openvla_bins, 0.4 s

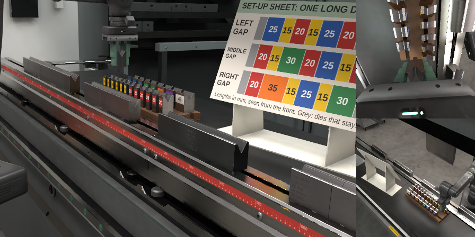R -199 -194 1550, -3 97 26, -83 12 -54, 36. Base. Camera 339, 3 -97 -25

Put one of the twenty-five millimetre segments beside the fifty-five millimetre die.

73 134 98 128 128 128 0 128 128 128
